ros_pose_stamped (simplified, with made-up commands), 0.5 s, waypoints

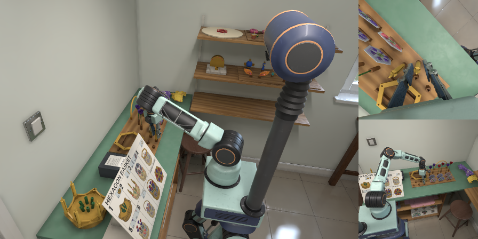R 418 -439 71, -9 -15 -99, -86 50 1, 32. Base. Camera 141 705 970, 10 -83 -55, -99 -15 6
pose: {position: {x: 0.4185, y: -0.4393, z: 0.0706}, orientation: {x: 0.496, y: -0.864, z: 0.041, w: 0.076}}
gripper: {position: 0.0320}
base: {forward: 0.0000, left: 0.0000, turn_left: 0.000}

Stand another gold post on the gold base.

pose: {position: {x: 0.4185, y: -0.4402, z: 0.0630}, orientation: {x: 0.497, y: -0.863, z: 0.044, w: 0.075}}
gripper: {position: 0.0277}
base: {forward: 0.0000, left: 0.0001, turn_left: 0.000}
